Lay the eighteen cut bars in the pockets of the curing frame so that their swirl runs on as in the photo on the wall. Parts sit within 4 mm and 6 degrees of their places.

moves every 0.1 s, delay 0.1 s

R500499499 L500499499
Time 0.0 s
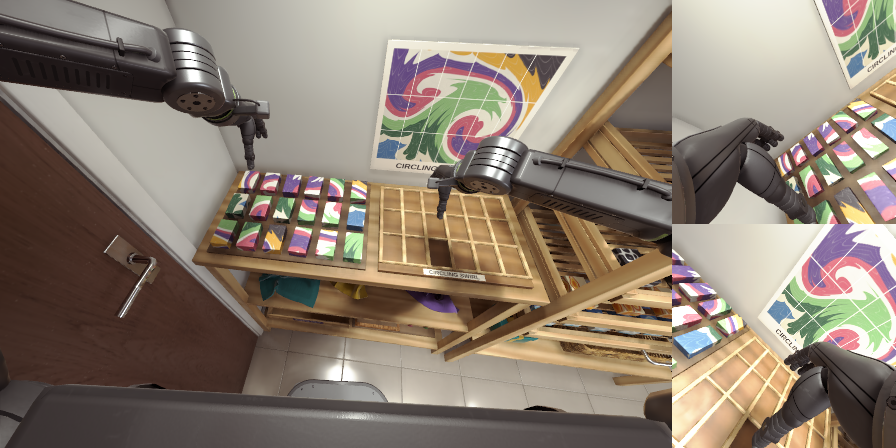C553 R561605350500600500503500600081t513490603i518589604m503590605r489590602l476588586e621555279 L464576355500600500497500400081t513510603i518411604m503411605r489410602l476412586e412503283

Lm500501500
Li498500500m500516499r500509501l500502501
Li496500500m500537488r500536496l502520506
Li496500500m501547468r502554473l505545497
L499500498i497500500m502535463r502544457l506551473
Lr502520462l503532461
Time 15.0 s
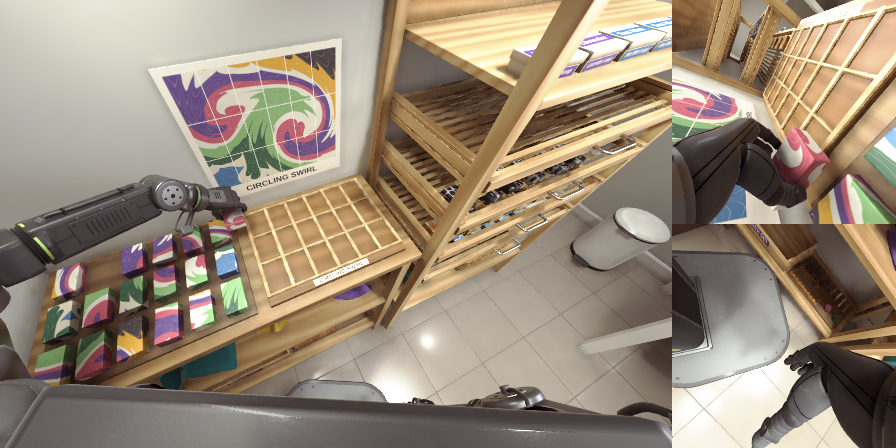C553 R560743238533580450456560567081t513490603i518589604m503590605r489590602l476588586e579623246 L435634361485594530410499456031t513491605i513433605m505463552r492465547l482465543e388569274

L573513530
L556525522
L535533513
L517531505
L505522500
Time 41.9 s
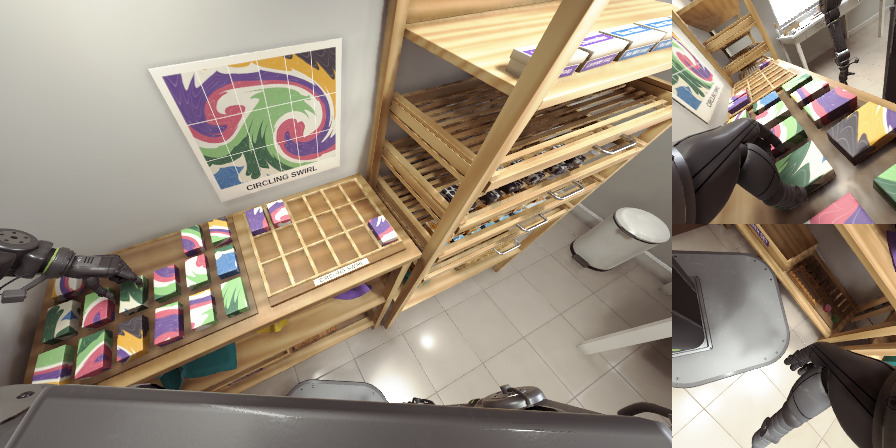C553 R560743238533580450456560567081t513490603i518589604m503590605r489590602l476588586e580623247 L378642307509598481410500456034t513492605i512428606m505463562r492467555l482467550e379560251

hold
hold
L502499500
L503499500
hold
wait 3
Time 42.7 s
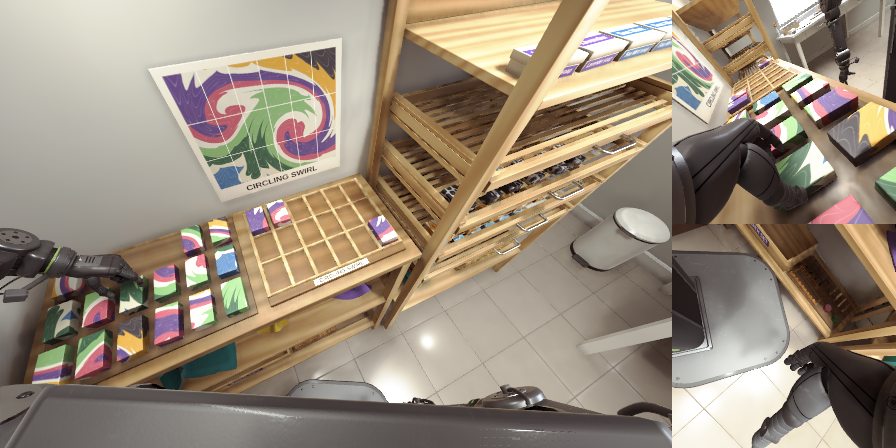C553 R560743238533580450456560567081t513490603i518589604m503590605r489590602l476588586e580623247 L378642307509598481410500456034t513492605i512428606m505463562r492467555l482467550e379560251

L502506498t500505500i500496500
L502512497500501500500
L502518497
L502518498
L502514498
hold
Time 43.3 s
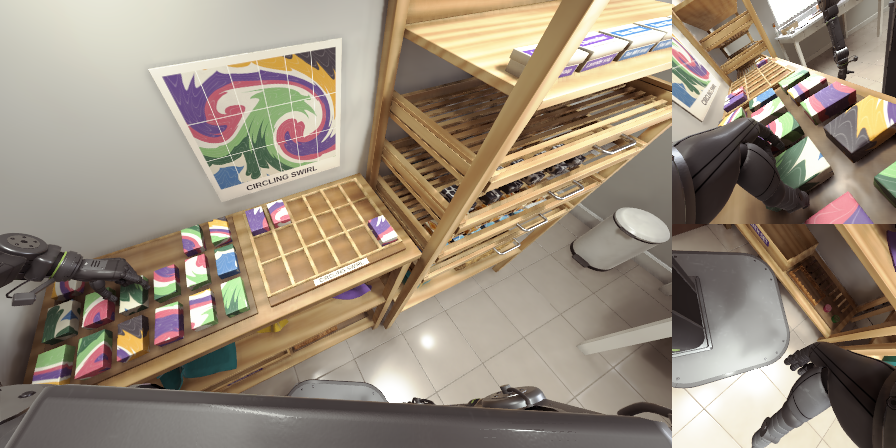C553 R560743238533580450456560567081t513490603i518589604m503590605r489590602l476588586e580623247 L378646307509598481410500457041t513497605i512425606m505463562r492467555l482467550e379563253

hold
L501500499
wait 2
Lt500496500i500503500
hold
Li500503500
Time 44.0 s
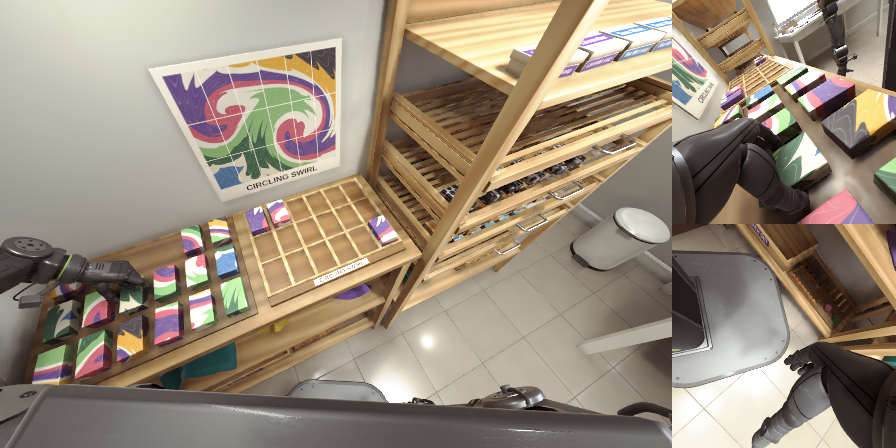C553 R560743238533580450456560567081t513490603i518589604m503590605r489590602l476588586e580623247 L378649306509598481410500457040t513497605i512425606m505463562r492467555l482467550e380565253

Lt500497500i500504500
Lt500497500
Lt500497500i500504500
Lt500497500i500504500
Lt500499500i500501500
Lt501493499i501507499m500500499r500500499l500500499
Lt501487499i501513499m500500497r500500497l500500498
L501490499t501485498i502514498
L501474500t501483498i502516498m500500497l501500498
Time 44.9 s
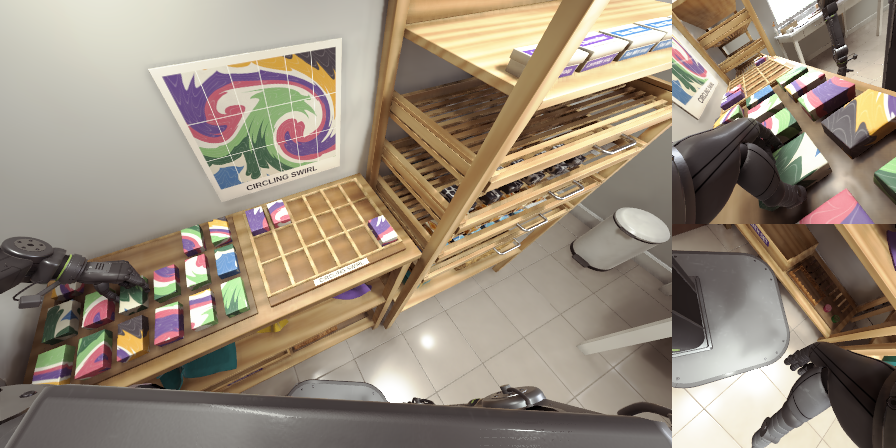C553 R560743238533580450456560567081t513490603i518589604m503590605r489590602l476588586e580623247 L378649306509598481410500457031t513491604i513432605m505463561r492467554l482467549e380565253

L510460505m500500497r500500498l501500498
L526453514r500500498
L547459523i500516497m500500497r500500498l500500498
L565472532
L577486536m500500498r500500498l500500498
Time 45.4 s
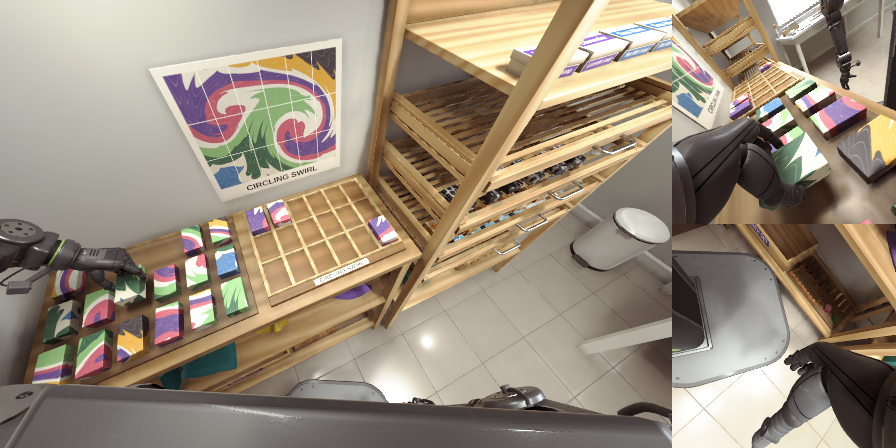C553 R560743239533580450456560567081t513490603i518589604m503590605r489590602l476588586e580623247 L384636310509598481410500457031t513491604i513432605m505463557r492467551l483467546e378557250

L583494537m500500498r500500498
L586497536e509520525
L588498532
L590498529m500499499r500499499l500499499
L592498525
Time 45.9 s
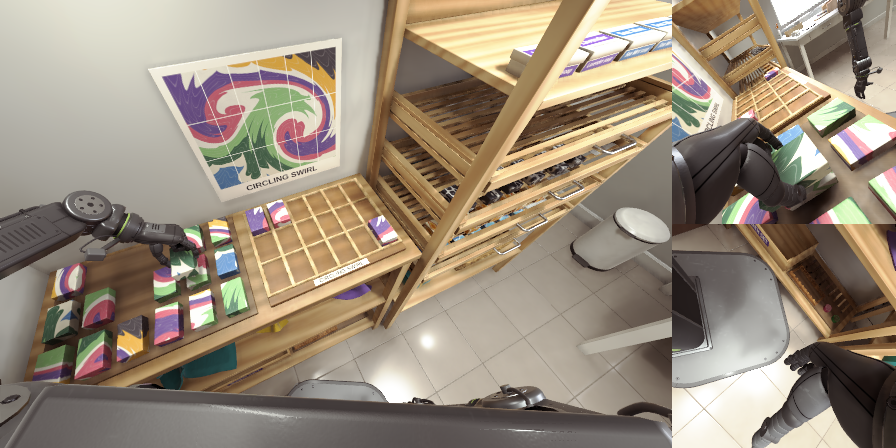C553 R560743238533580450456560567081t513490603i518589604m503590605r489590602l476588586e580623246 L414633324508598480410499457031t513491604i512432605m505463554r492467549l482467544e380563257

L593498521
L593498517
L594498513r499499499l500499499e528522541
L594498510e533521543
L594498507e537519544
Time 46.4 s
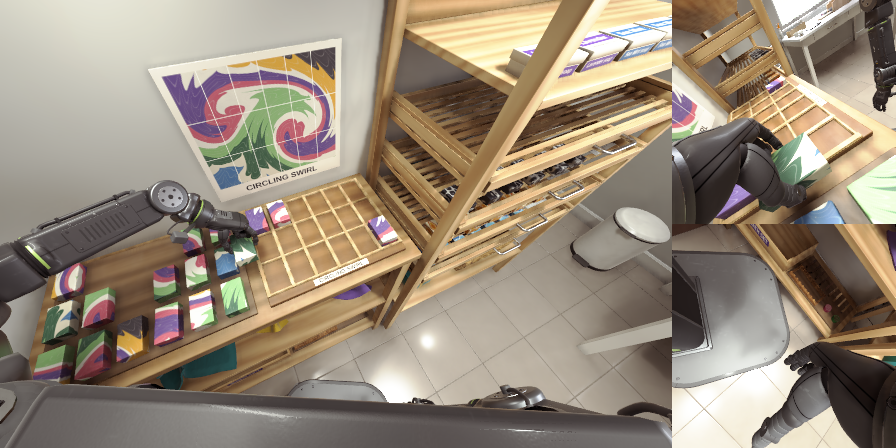C553 R560743238533580450456560567081t513490603i518589604m503590605r489590602l476588586e579623246 L449633333508598480410499457031t513491604i512433605m505462553r492466548l482466543e388573272

L594499504
L590504502t500483498r500499500
L581513501
L563524500
L539533499
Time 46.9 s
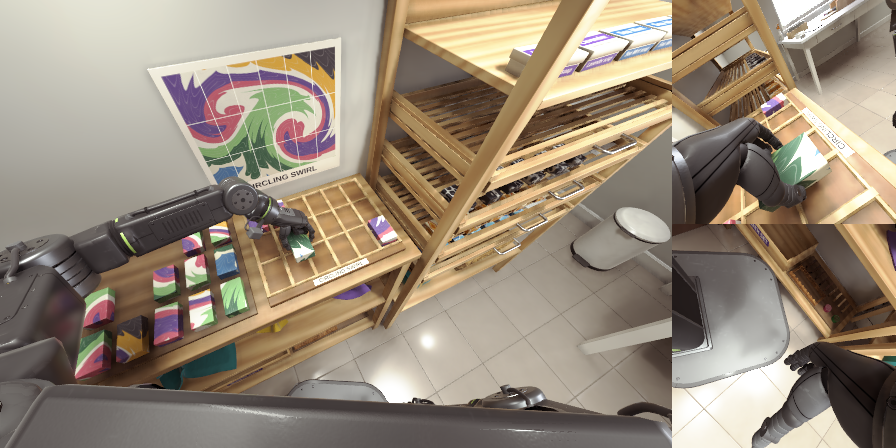C553 R560743238533580450456560567081t513490603i518589604m503590605r489590602l476588586e579623246 L484634336509598481410499457031t512491604i512433605m505462553r491465547l482465542e403581288

L519531498
L506522498
hold
hold
L500501499
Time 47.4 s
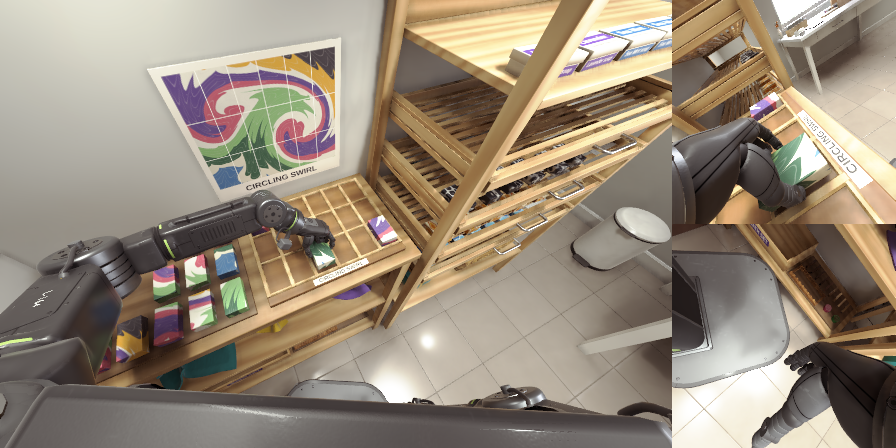C553 R560743238533580450456560567081t513490603i518589604m503590605r489590602l476588586e579623246 L494644337509598481410500457031t512491604i512432605m505462553r491465547l482465542e412587291

hold
hold
hold
hold
L499499499
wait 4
L501500498
L502502497
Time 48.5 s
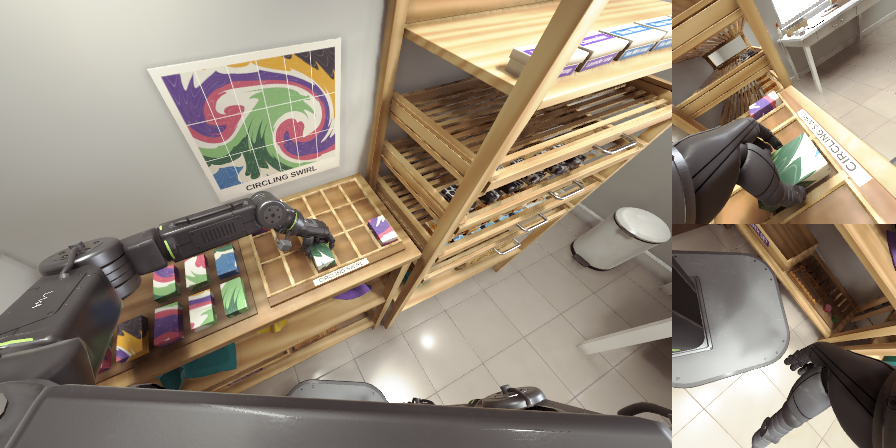C553 R560743238533580450456560567081t513490603i518589604m503590605r489590602l476588586e579623246 L494645337509598481410500457031t512491604i512432605m505462553r491465547l482465542e411587291

L502504497
L501505498501499500500
L500506499
L500506499
L500505499
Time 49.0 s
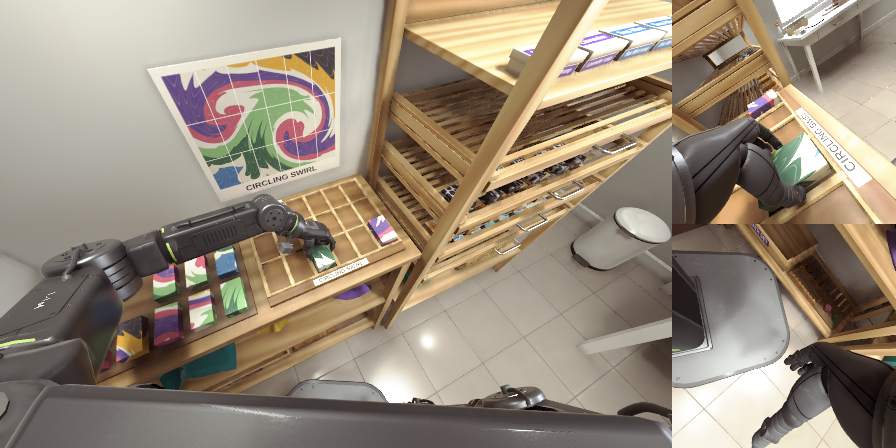C553 R560743238533580450456560567081t513490603i518589604m503590605r489590602l476588586e579623246 L494646336509598482410500456031t512491604i512432605m505462553r491465547l482465542e412588291

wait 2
Lt501484498i502515498
Lt501492500i501507500
Lt500501500i499500500
Li500499500
Lt500502500i500499500
Li500498500
Lt500501500
L499491498i500499500
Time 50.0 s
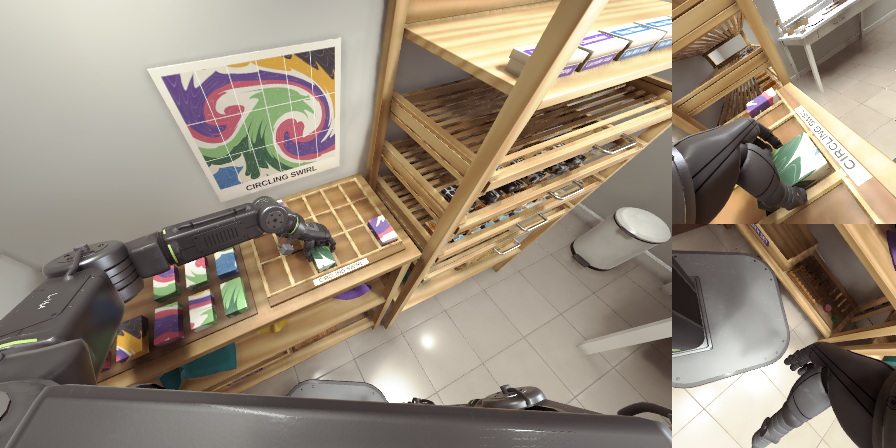C553 R560743238533580450456560567081t513490603i518589604m503590605r489590602l476588586e579623246 L494648336509598482410500456035t512493605i512430605m505462553r491465547l482465542e412589290

L498478497
L487468492499501500500m500501503r500500501l500501502
L471465484m500501504r500500503l500501503e469477488
L453471475498501499500t500499500m500501504
L439481467498500499500i501500500m500501504r500500503l500501503
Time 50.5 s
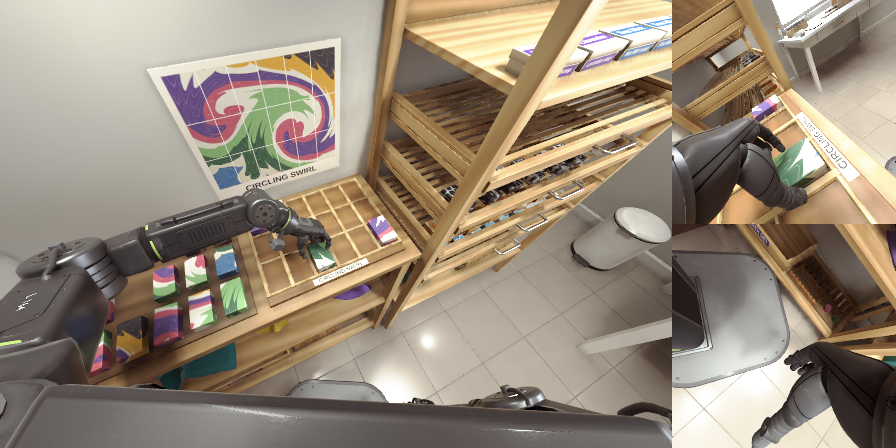C553 R560743238533580450456560567081t513490603i518589604m503590605r489590602l476588586e579623246 L489639334509598481410500457035t512494605i512429605m505463556r492465549l482466545e407585289

L431491462497500499500m500500504r500500503l501501503
L428496460497501499500m500500504r500500502l501501503
L427499459497501499500r500500502l501500503
L428499460497501499500m500500502r500500502
L431502462497501499500
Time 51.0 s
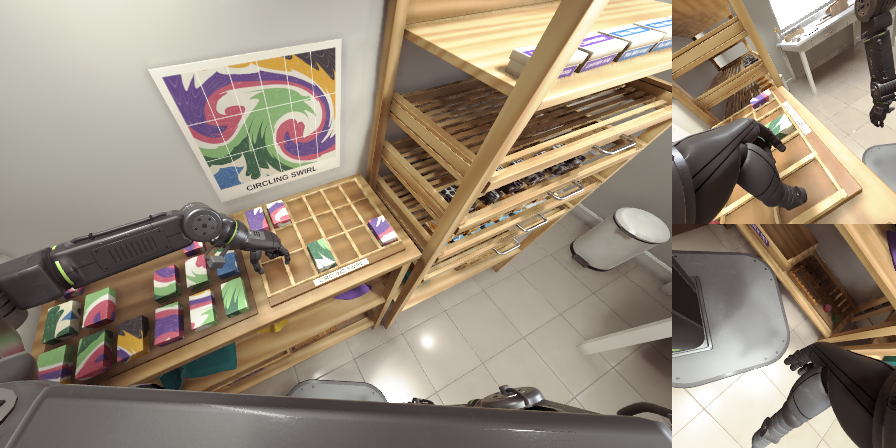C553 R560743238533580450456560567081t513490603i518589604m503590605r489590602l476588586e579623246 L464636319511597479410500457034t512493605i513429605m505463562r492465553l482467549e389575272

L437506465497501499500l500500501
L449512472r500501501
L463519479
L478519487498500500500
L489513493r500501501
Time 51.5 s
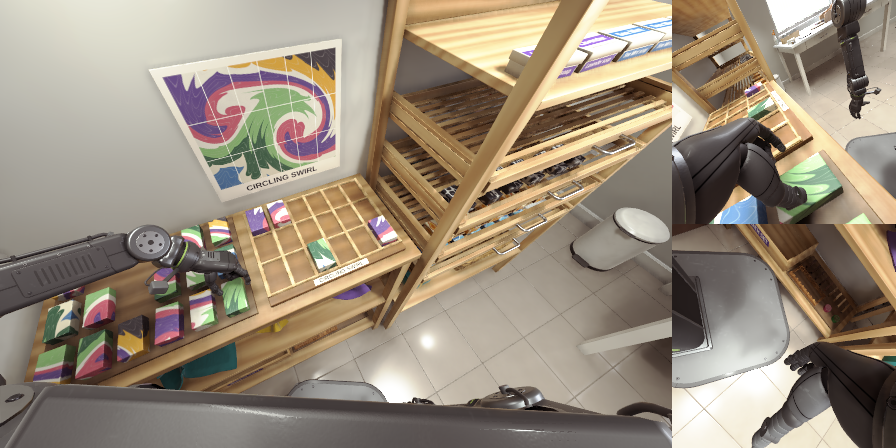C553 R560743239533580450456560567081t513490603i518589604m503590605r489590602l476588586e579623247 L443640308512596476409500458034t512493605i513429605m505463562r492466555l482467550e380565256

hold
L499502498
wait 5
L502499499
hold
hold
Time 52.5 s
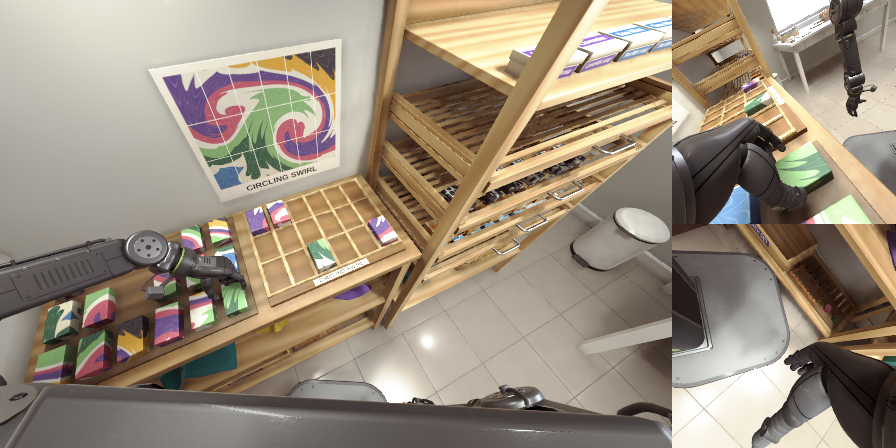C553 R560743238533580450456560567081t513490603i518589604m503590605r489590602l476588586e579623247 L441642307512596475409500458034t512493605i513429605m505463562r492466556l482467550e380565255

hold
L501500499t501501500i500499500
L501505499t501504500i500496500
L502511499501501500500t500504500
L502516499i500497500
L502518499
